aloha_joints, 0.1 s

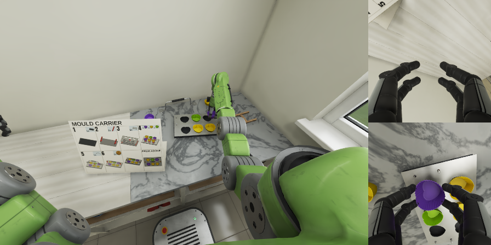R joints 19 39 40 24 133 130 -42, 632 -386 81, -1 0 -100, -91 41 1, 49, tips 18 -33 147, 18 32 147, -18 32 147, -18 -32 147. L joints 38 41 69 22 57 -143 -44, 556 564 325, 27 21 -94, -47 88 6, 38, tips 18 27 146, 18 -27 147, -18 -26 146, -18 26 146. Torso joints 701. Base. Head -17 49. Camera 110 -22 685, 63 -19 -76, -29 -96 0
[0.661, 0.710, 1.200, 0.377, 0.989, -2.504, -0.763, 0.30, 0.018, 0.027, 0.146, 0.018, -0.027, 0.147, -0.018, -0.026, 0.146, -0.018, 0.026, 0.146, 0.330, 0.679, 0.701, 0.423, 2.313, 2.276, -0.735, 0.39, 0.018, -0.033, 0.147, 0.018, 0.032, 0.147, -0.018, 0.032, 0.147, -0.018, -0.032, 0.147, 0.701, 0.000, 0.000, 0.000, -0.295, 0.853]

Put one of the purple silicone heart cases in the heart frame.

[0.662, 0.708, 1.205, 0.375, 0.993, -2.507, -0.761, 0.30, 0.018, 0.027, 0.146, 0.018, -0.027, 0.146, -0.018, -0.027, 0.146, -0.018, 0.027, 0.146, 0.293, 0.742, 0.641, 0.396, 2.364, 2.209, -0.846, 0.37, 0.018, -0.032, 0.147, 0.018, 0.030, 0.147, -0.018, 0.032, 0.146, -0.018, -0.031, 0.146, 0.701, 0.000, 0.000, 0.000, -0.295, 0.853]
